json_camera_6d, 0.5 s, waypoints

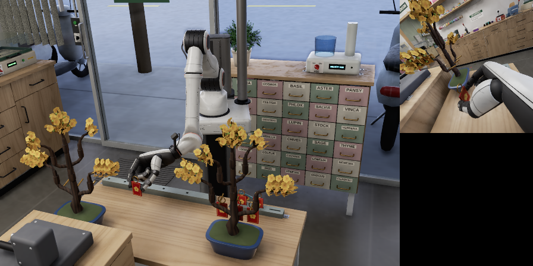R -251 210 1655, -36 83 -43, -88 -16 44, 20, tips 21 39 176, 22 96 178, 9 63 89, -14 60 80, -31 60 72. Base. Camera 1033, -6 -90 -43
{"arm": {"position": [-0.251, 0.210, 1.655], "rotation": [-0.295, -0.537, -0.790, -0.884, -0.162, 0.439], "gripper": 0.020, "thumb": [0.021, 0.039, 0.176], "index": [0.022, 0.096, 0.178], "middle": [0.009, 0.063, 0.089], "ring": [-0.014, 0.060, 0.080], "little": [-0.031, 0.060, 0.072]}, "base": [0.000, 0.000, 0.000]}

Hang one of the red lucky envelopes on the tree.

{"arm": {"position": [-0.371, 0.206, 1.669], "rotation": [-0.261, -0.527, -0.809, -0.917, -0.127, 0.379], "gripper": 0.005, "thumb": [0.022, 0.054, 0.173], "index": [0.024, 0.082, 0.174], "middle": [0.009, 0.064, 0.089], "ring": [-0.014, 0.061, 0.080], "little": [-0.031, 0.060, 0.072]}, "base": [0.000, 0.000, 0.000]}
